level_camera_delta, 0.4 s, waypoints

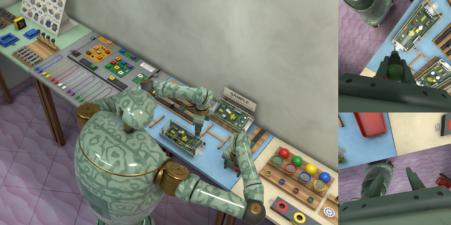R 322 1433 936, 0 100 1, 77 0 -64, 58. L 174 1375 1135, 0 100 0, 24 0 97, 29. Base. Camera 1602, 2 75 67, 100 -2 0

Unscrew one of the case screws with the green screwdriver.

R500500500500500500500 L496501497500610499490
